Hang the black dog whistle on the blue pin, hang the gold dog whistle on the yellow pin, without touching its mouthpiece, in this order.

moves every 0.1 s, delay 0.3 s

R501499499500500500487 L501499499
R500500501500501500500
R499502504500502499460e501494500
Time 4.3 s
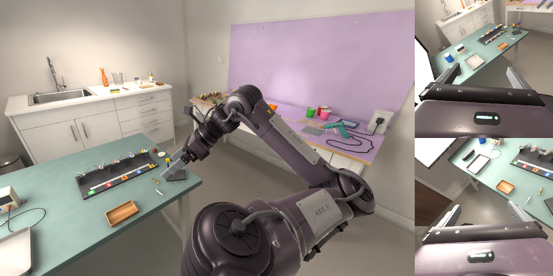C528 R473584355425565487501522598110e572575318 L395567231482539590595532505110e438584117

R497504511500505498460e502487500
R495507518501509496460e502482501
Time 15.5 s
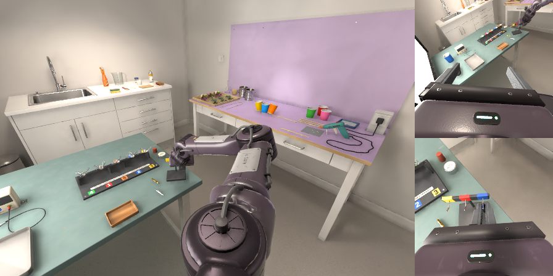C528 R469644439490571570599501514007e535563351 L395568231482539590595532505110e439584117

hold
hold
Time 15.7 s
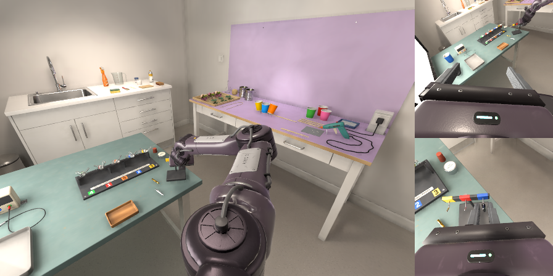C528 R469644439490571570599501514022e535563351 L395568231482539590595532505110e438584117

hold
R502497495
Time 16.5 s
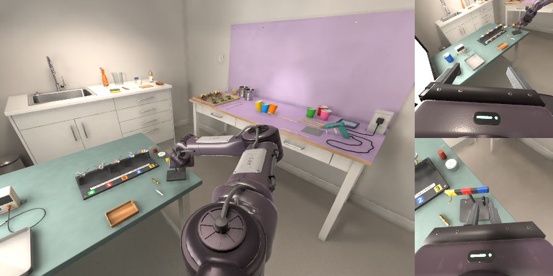C528 R470642433490571570599500514022e538563350 L395568231483539590595532505110e439584117

R454504485498471500500
R452509490500472500500
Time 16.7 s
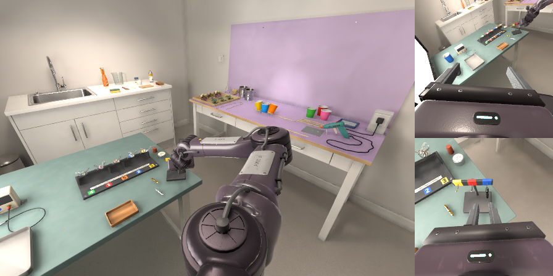C528 R468640427482572568597500525023e543563347 L395567231483539590595532505110e438584117

R459513495501475501500
R470514498501480502500
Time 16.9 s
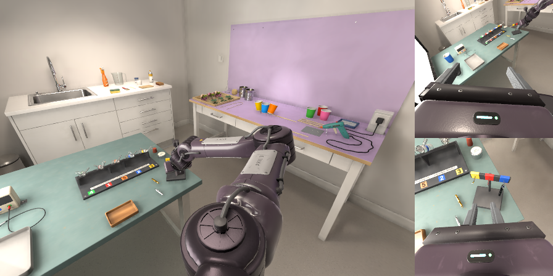C528 R459641423469573561589500545030e544562347 L395567231482539590595532505110e438584117

R481514499502485502500
R489511500502490501500
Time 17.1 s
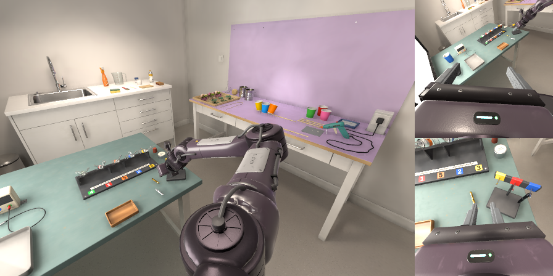C528 R449643421457573554578500562030e540561349 L395567231483539590595532505110e438584117

R495507500501494501500
R498502500500497501500
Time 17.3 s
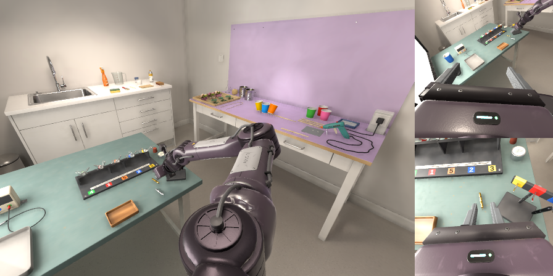C528 R443647421449572548569500573030e536562351 L395567231483539590595532505110e438584117

R500500499500499500500
hold
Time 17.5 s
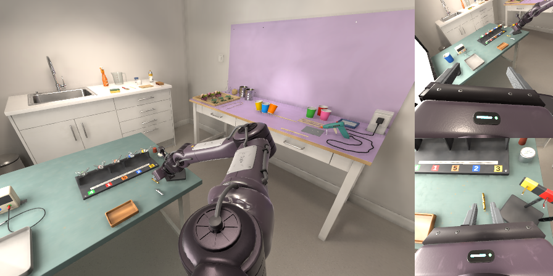C528 R441649421446571545564500577030e533562352 L395567231482539590595532505110e438584117

hold
hold
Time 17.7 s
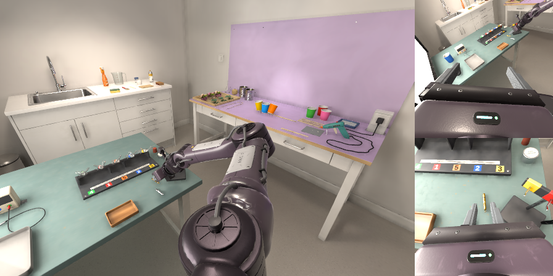C528 R441650421445571544562500578030e533562352 L395567231482539590595532505110e438584117

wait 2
R499501501
R497504503500500500494
R495508505
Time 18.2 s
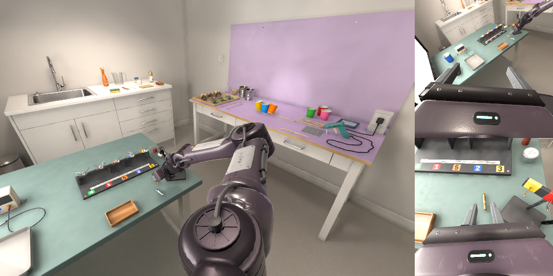C528 R441650421445571544563500578030e532562352 L395567231482539590595532505110e438584117

R493512507500500500492
R492514506
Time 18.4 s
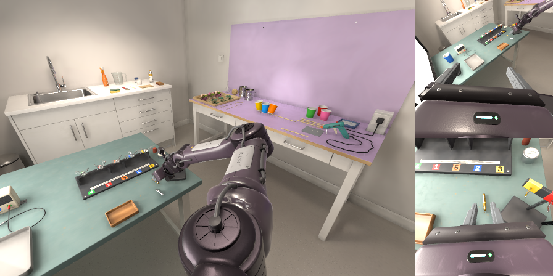C528 R440651422445571544563500578030e532562352 L395567231482539590595532505110e438584117

R494513504
R497510502
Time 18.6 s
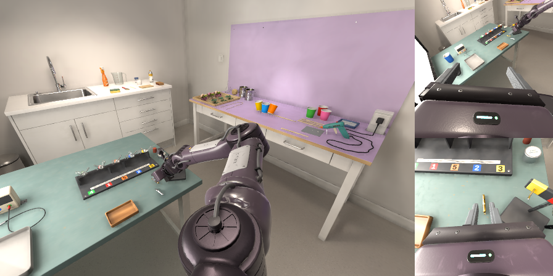C528 R438653423445571544562500578022e529563353 L395567231482539590595532505110e438584117

R500506500
R501502500
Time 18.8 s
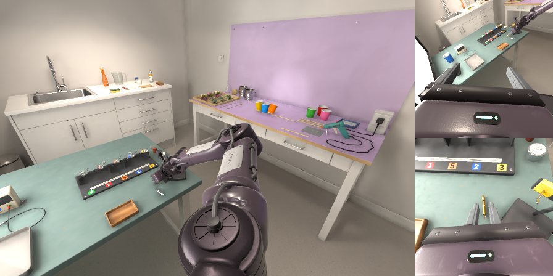C528 R437656425445571544562500578022e525564354 L395567231482539590595532505110e438584117

hold
hold
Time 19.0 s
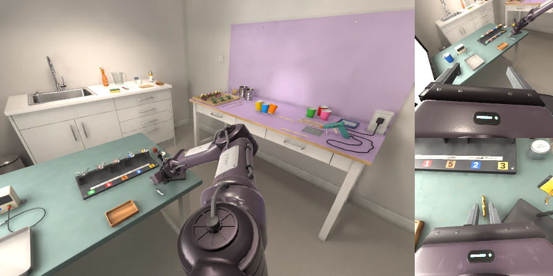C528 R436659425445571544562500578022e522565355 L395567231482539590595532505110e439584117

R500499499501500500478
hold
